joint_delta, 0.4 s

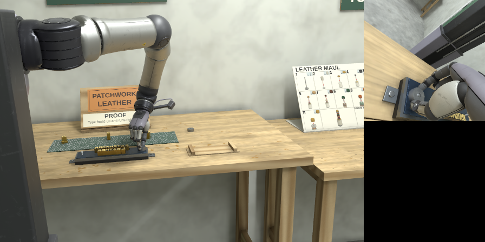R joints 101 54 33 77 136 82 26, 367 -323 34, -6 4 -100, -90 44 7, 10, tips 10 24 104, 14 55 105, 6 37 53, -9 36 47. Torso joints 837. Base. Camera -750 -312 435, 95 -12 -28, -14 -99 -3

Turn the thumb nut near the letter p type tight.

R495510504490526492529490t509529488i504472488m500500500r500500501
